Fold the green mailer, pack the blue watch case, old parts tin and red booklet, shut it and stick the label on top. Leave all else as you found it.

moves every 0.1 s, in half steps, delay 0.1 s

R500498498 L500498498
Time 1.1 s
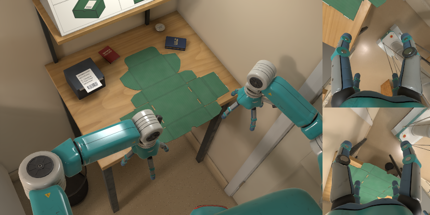C560 R584761398500600500406500465126t500427623i572500623m500572623r428500623e637727351 L501762354500600500594500535126t500573623i573500623m500427623r427500623e443697313

R502502498 L502504498
R502516498e514500507 L502518498e500516502
R502534498e519508512 L502534498e500532502
R502546500e517518511 L500544500e500542502
R500548500e514522507 L500546500e500544502
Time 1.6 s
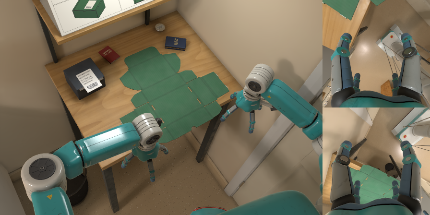C560 R584768398500600500406500465126t500427623i572500623m500572623r428500623e640729353 L501769354500600500594500535126t500573623i573500623m500427623r427500623e443703313

R500542498e512522508 L500544498e500542502
R502532498e510520508 L502534498e498538500
R505520503e510508508 L505516503e498522502
R507508505e507498505
R510500510
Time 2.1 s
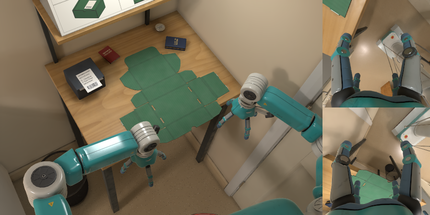C560 R583775396500600500407500464126t500427623i572500623m500572623r428500623e642733355 L501776353500600501594500535126t500573623i573500623m500427623r427500623e443711313

R510506510
hold
R510506510
hold
R510504510498500500500 L508502508
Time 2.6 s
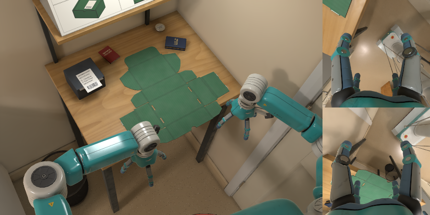C560 R583776396500600500406500465126t500427623i572500623m500572623r428500623e642733355 L500776353500600501594500535126t500573623i573500623m500427623r427500623e443711313

R506504509e495510497
Re490520494
Re490526490
hold
hold
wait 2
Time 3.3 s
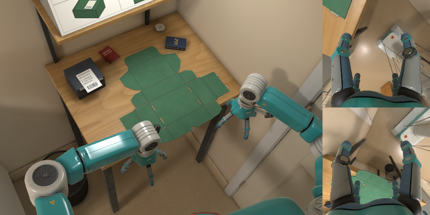C560 R583776396500600500407500464126t500427623i572500623m500572623r428500623e641735354 L501777354500600500594500535126t500573623i573500623m500427623r427500623e443711313

hold
R505502503
R498502502499498504500
R490504500498494509500
R480506494497490513500
R467504489496484519500e500504498
R453502484496480526500e502502498
R445496482497476533500e501506496
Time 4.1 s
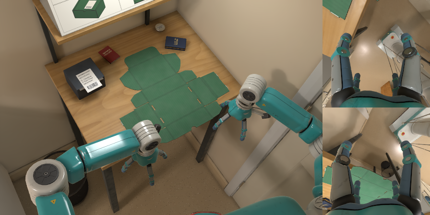C560 R576777394488599497411488456126t500427623i572500623m500572623r428500623e641736354 L501777354500600500594500535126t500573623i573500623m500427623r427500623e443711313

R433494476499474539500e499510494
R423488468498474544500e499512494
R414478464499472549500e497512495
R409468461500472555500e496514493
R409456461502476561500e498516490
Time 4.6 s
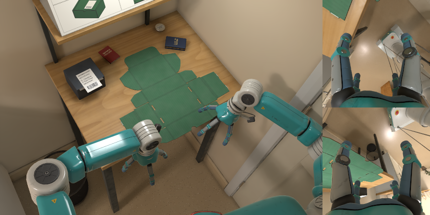C560 R555774387452587488436456437126t500427623i572500623m500572623r428500623e640739353 L501777354500600500594500535126t500573623i573500623m500427623r427500623e443711313

R412444463504480565500e497518488
R414432466506484570500e497520486
R420420473506492572500e495520487
R429412483506500570500e495520487
R441408495508510570500e495522487
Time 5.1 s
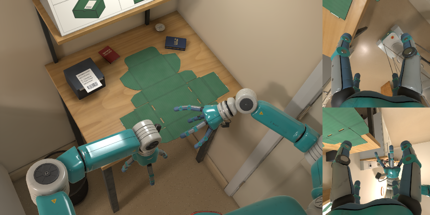C560 R531756378412544481482433428126t500427623i572500623m500572623r428500623e638743350 L501777354500600500594500535126t500573623i573500623m500427623r427500623e443711313

R457406508507520568500e496524484
R470408523504530563500e496524484
R486418538502538555500e494522483
R499436551499546548500e492524481
R510456561494552536500e492524481
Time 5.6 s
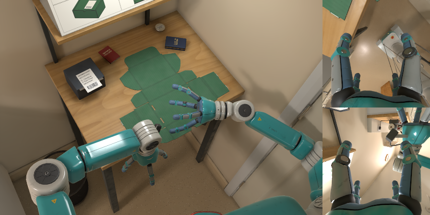C560 R522731385401489507502433426126t500427623i572500623m500572623r428500623e637749346 L501777354500600500594500535126t500573623i573500623m500427623r427500623e443711313

R519478567487554525500e492524481
R527498566483556514500e492522481
R531518556478554503500e494520483
R528522541476548495500e493516487
R526522523475540489500e494512491
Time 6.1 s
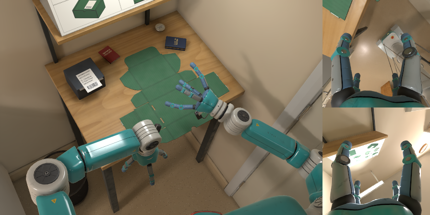C560 R528730403419481555478422441126t500427623i572500623m500572623r428500623e636754342 L501777354500600500594500535126t500573623i573500623m500427623r427500623e443711313

R522528507471530482500e494508493
R519540494470524476500e495508495
R516548480469516470500e495506495
R513554466470510466500e495506495
R511554457471502463500e495504497
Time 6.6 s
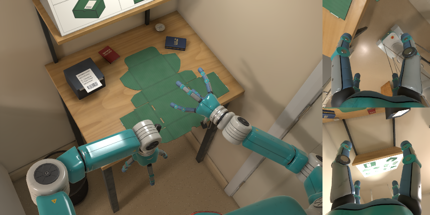C560 R534741403433514573450418470126t500427623i572500623m500572623r428500623e635755340 L501777354500600500594500535126t500573623i573500623m500427623r427500623e443711313

R511554448471496462500e495504497
R514550444473492463500e495504497
R513546440476488465500e497504497
R513540440478484466500e498504498
R515532439481482470500e498502498
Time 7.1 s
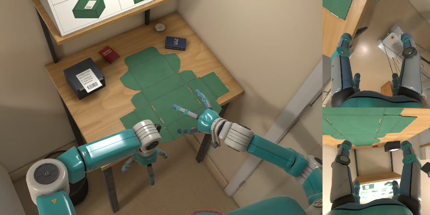C560 R537757388441553561426435484126t500427623i572500623m500572623r428500623e634757339 L501777354500600500594500535126t500573623i573500623m500427623r427500623e443711313

R516528443484482473500e498502498
R515522449486484474500e496502499
R513516458489484480500e496502501
R510512465490486484500e498500500
R510508473493490487500e498500500
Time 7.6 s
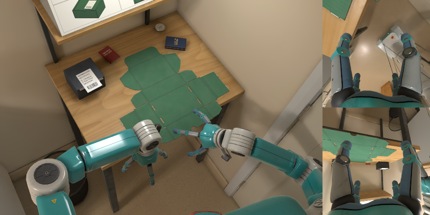C560 R541764374447573543416451479126t500427623i572500623m500572623r428500623e633757339 L501777354500600500594500535126t500573623i573500623m500427623r427500623e443711313

R506502482496494493500e498500500
R502500489
R501498496500498498500
hold
R500498500500500500500
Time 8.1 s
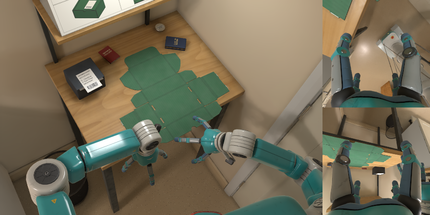C560 R542766371449577539414455477126t500427623i572500623m500572623r428500623e633757339 L501777354500600500594500535126t500573623i573500623m500427623r427500623e443711313

hold
Rt500507500i493500500m500493500r507500500 L488492501t500492500i492500500m500508500r508500500
R502496498t500512500i488500500m500488500r512500500 L461480509t500488500i488500500m500512500r512500500
Rt500511500i489500500m500489500r511500500 L441470513t500489500i489500500m500511500r511500500
Rt500509499i490500499m500490499r510500499 L434468515t500491499i489500499m500511499r511500499
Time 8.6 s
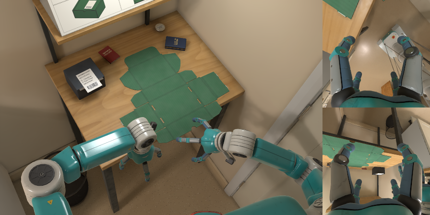C560 R542766371449577539414455477110t500438623i562500624m500562624r438500624e633757339 L494774356500600500594500535110t500562623i562500623m500438624r438500623e438708311

Rt500506500i489500500m500489500r511500500 L436468517t500494500i489500500m500511500r511500500
Rt500505500i489500500m500489500r511500500 L436468517t500495500i489500500m500511500r511500500
Rt500505500i488500500m500488500r512500500 L436468515t500495500i488500500m500512500r512500500
Rt500506500i489500500m500489500r511500500 L436468515t500494500i488500500m500512500r512500500
Rt500508500i489500500m500489500r511500500 L447474512t500492500i488500500m500512500r512500500
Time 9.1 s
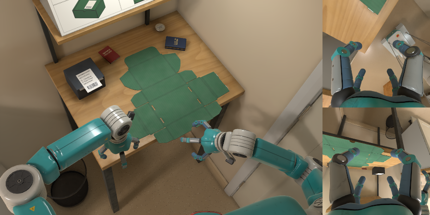C560 R542766371449577539414455477085t500447623i546500623m500546623r454500623e633757339 L477766361500600500594500535084t500553623i545500623m500455623r455500623e429703306

Rt500509500i495500500m500495500r505500500 L473484506t500491500i488500500m500512500r512500500
Rt500509500i495500500m500495500r505500500 Lt500491500i488500500m500512500r512500500
Rt500508500 Lt500491500i489500500m500511500r511500500
Rt500502500i492500499m500492499r508500499 Lt500488500i494500500m500506500r506500500
Rt500511498i480500495m500480495r520500495 Lt500488500i496500500m500504500r504500500
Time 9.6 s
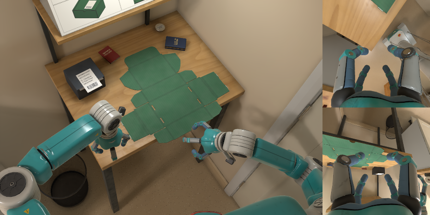C560 R542766371449577539414455477065t500459623i538500623m500538623r462500623e633757339 L473764362500600500594500535054t500538623i530500623m500470623r470500623e428702305

Rt500503499i497500499m500497499r503500499 Lt500497500i495500499m500505499r505500499
R502494498t500502500i506500501m500506501r494500501 L502496498t500489496i481500493m500519493r519500493
Lt500497499i497500499m500503499r503500499
Rt500499501 L502496498t500489497i489500496m500511496r511500496
Lt500501502i510500503m500490503r490500503
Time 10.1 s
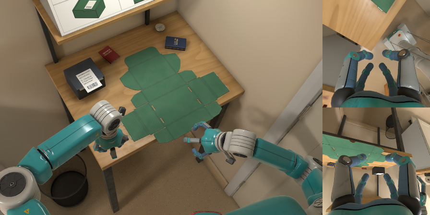C560 R542765371449577539414455477061t500463623i537500623m500537623r463500623e633757339 L473764362500600500594500535032t500526621i519500620m500481620r481500620e428702305

hold
hold
L503498497
L509500496499500494500
L519502492499502488500
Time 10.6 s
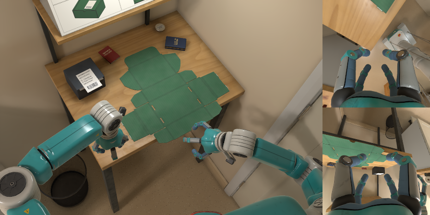C560 R542765371449577539414455477062t500462623i538500623m500538623r462500623e633757339 L474764361502600500594499535042t500528623i528500623m500472623r472500623e428702305

L526502490500502482500e492504494
L536500488498502474500e492508492
L548498485499502467500e489514488
L556494483499500461500e487516487
L562488482500498455500e484516483
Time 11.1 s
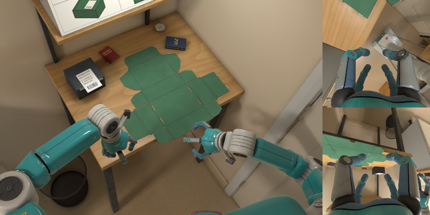C560 R542765371449577539414455477062t500462623i538500623m500538623r462500623e633757339 L486765358527596499591475533043t500528623i528500623m500472623r472500623e425705303

L566478483499496449500e483520481
L570468484500494445500e483522479
L567458487501490440500e480526474
L560444494502484438500e479528470
L551434501502478436500e478528468
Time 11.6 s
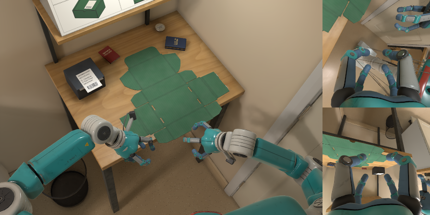C560 R542765371449577539414455477062t500462623i538500623m500538623r462500623e633757339 L505755355572570503563433539043t500528623i528500623m500472623r472500623e421711297

L541424509501470434500e478526466
L525420519499464434500e477528462
L503420530498456437500e479530460
L482426539492450438500e480532459
L464436547483444442500e483530461
